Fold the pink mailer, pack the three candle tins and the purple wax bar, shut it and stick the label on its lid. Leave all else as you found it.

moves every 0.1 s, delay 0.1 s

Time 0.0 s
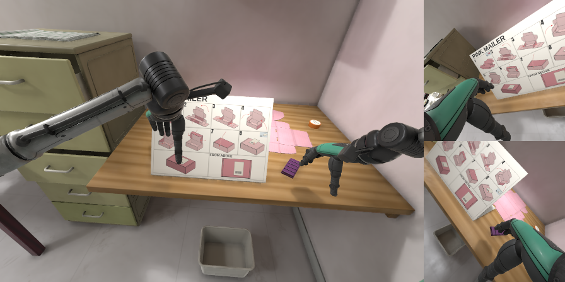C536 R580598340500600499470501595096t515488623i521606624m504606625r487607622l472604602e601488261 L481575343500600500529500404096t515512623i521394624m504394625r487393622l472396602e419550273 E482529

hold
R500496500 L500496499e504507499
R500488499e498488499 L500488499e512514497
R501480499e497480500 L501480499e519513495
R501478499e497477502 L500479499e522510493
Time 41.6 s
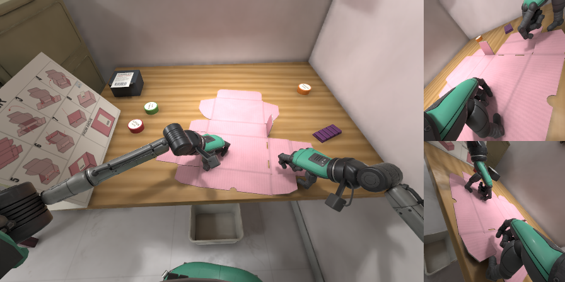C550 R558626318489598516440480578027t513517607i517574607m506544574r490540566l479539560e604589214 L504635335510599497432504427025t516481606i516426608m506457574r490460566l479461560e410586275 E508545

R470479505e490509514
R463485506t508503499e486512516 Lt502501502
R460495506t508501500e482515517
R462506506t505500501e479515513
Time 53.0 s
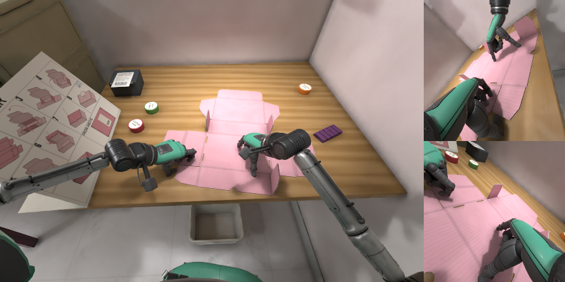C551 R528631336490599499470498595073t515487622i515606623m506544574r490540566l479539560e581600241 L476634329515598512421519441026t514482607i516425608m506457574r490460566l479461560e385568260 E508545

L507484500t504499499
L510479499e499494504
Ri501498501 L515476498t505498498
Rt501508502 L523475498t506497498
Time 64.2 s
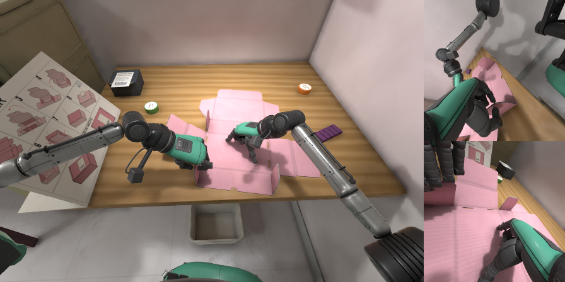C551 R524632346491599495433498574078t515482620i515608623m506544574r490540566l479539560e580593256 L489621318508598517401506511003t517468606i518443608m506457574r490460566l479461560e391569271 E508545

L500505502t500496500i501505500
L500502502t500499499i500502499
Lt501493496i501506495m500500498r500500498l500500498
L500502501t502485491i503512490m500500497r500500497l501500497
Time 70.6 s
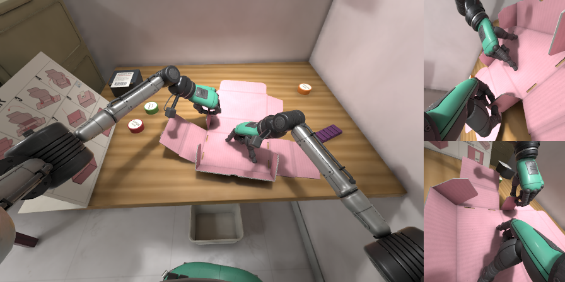C551 R524632346491599495433498574079t515482620i516608623m506544574r490540566l479539560e580593256 L498620378510592538401505515000t518464606i520450607m507455571r490459563l479461557e426571296 E508545

L497497473505499499500i505520483m500500497l501499498
Ri499499500 L496503472506499499500t503477485i505521482m500500497r500499497l500500498
Rt498503501i498499500 L496510470505500499500
L496518470505501500500t504478485i505521481m500500497r500499497l500500498
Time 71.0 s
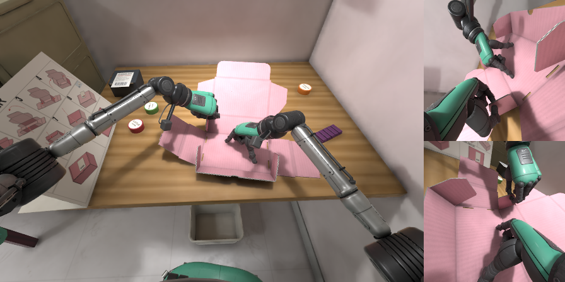C551 R524632346491599495433498574079t515481620i518607623m506544574r490540566l479539560e580593256 L497617369512588546401506514000t517463606i519450608m507455567r490459560l479460554e414574289 E508545

Ri497500499 L496524474504500500500
L496526479503500500500t506478485m500500497r500499498l500499499
L497520488
Ri498500499 L499512497
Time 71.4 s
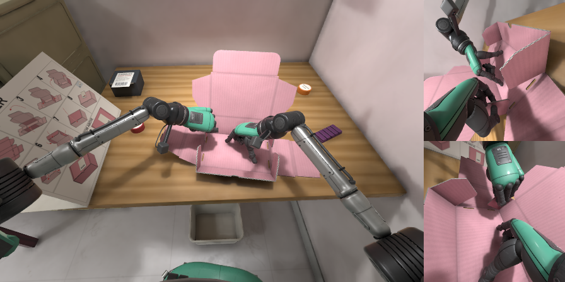C550 R524632346491599495433498574079t513482619i516608623m506544574r490540566l479539560e580593257 L496623358513584553401506514000t516463606i519450608m507455564r490458557l479460552e406577282 E508545

Rt500503501 Lr499499499l500499499
hold
Rt501503501
hold
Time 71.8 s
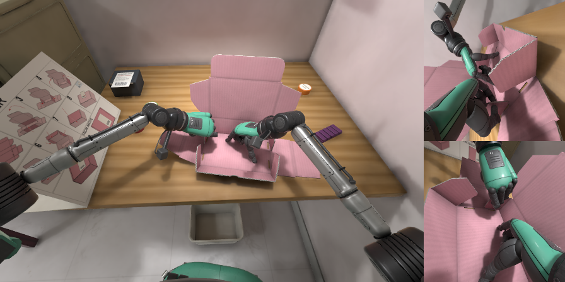C551 R524632346491599495433498574079t514482619i515608623m506544574r490540566l479539560e580593256 L495625357513584553401506514000t517463606i519450608m507455563r490457556l478458551e406577280 E508545

hold
hold
hold
R502507498 Lt504478486i505521480
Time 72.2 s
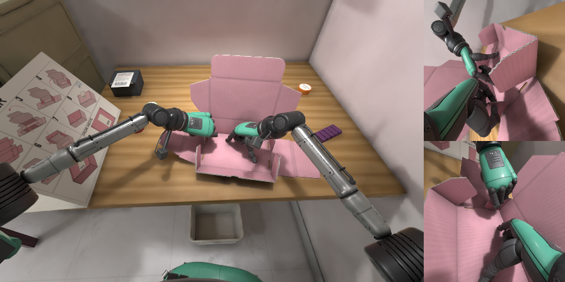C551 R524632346491599495433497574078t514482619i515607623m506544574r490540566l479539560e580593256 L495625357513584553401506514000t517463606i519450608m507455563r489457556l478458551e406577280 E508545

R502488497499500498500i500501499
R501465497501500498500
R500447498503500499500t501502502i501502499
R502444496503499500500t501503503i501501500
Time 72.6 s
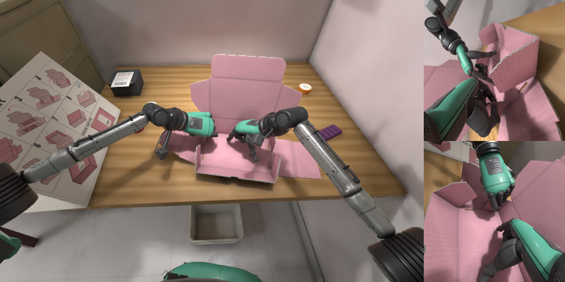C551 R524625344493600496433498574075t514484620i514605624m506544574r490540566l479539560e582592256 L495625356513584552401506514000t516463606i519450608m507455563r489457556l478458551e405577280 E508545

R512451491505497501500
R524459484507495502500e521497487
R536473477508493503500
R545483473509492505500
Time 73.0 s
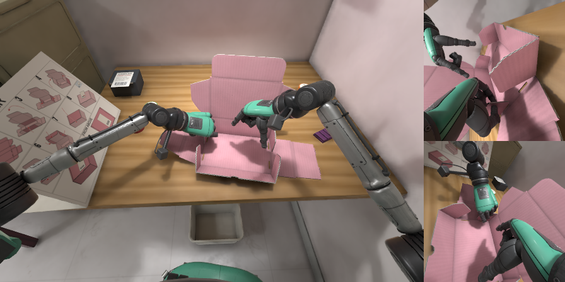C551 R529604340492600504430492571072t515488623i515606624m506544574r490540566l479539560e588589255 L496625356513584552401506514000t516463606i520450608m507455563r489457556l478458551e406577280 E508545

R549489472510492506500
R546491473510492505500
R529495483506494503500
hold
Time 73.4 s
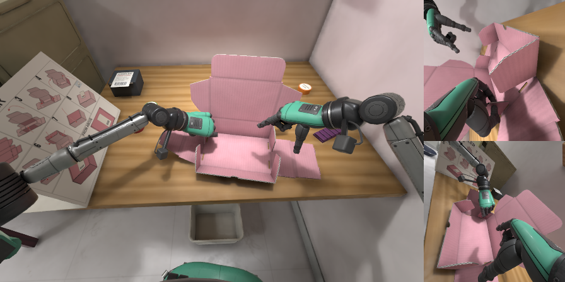C551 R545598331485598515424479562072t515487623i515606624m506544574r490540566l479539560e602588237 L495625356513584552401506514000t516463606i519450608m507455563r489457556l478458551e405577280 E508545

R501501501
hold
R500500500
Rt502502501i500501500
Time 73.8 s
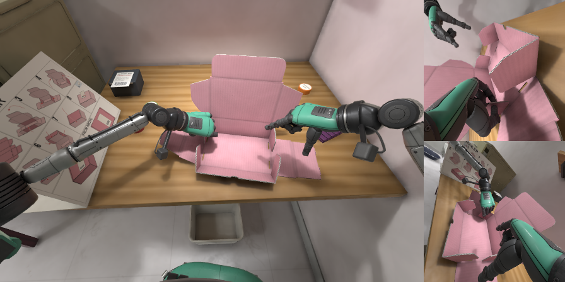C551 R550597328483597518422475558072t515487623i515606624m506544574r490540566l479539560e604588234 L496625356513584552401506514000t516463606i519450608m507455563r489457556l478458551e406577280 E508545

Rt527518503i502506498m499500512r500499503 Lt505478487i506521479
Rt554548493i505523488m498520541r499505528l501498509
Rt555575473i509532479m497570548r494541553l494516537
Rt523587456i509527479m499602516r490587539l484557541
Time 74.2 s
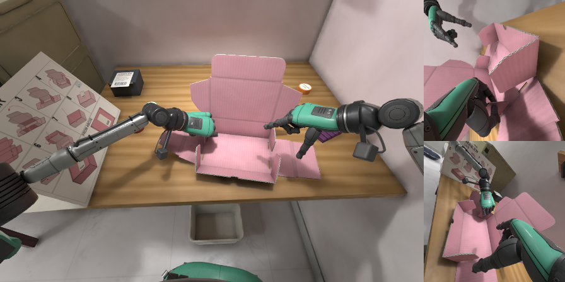C551 R550597328483597518422475558058t545506625i517614620m505545592r491539575l479538562e604588234 L495625356513584552401506514000t516463606i519450608m507455563r489457556l478458551e405577280 E508545

Rt490570459i506516485m500582489r492592505l479580515
Rt479540476i503508492r499562478l486565488
Rt488515490m501510491l496528485
Rt491505498i501503496m500507493r501509491l501510491
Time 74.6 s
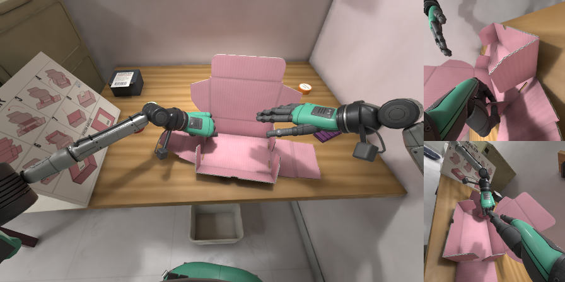C551 R550597328483597518422475558030t565598577i526640602m504647609r481635607l460613594e604588234 L495625356513584552401506514000t516463606i519450608m507455562r489457556l478458551e405577280 E508545

Rt524485497r501504496
Rt525484498r500502498
Rt528481496
Rt525477493
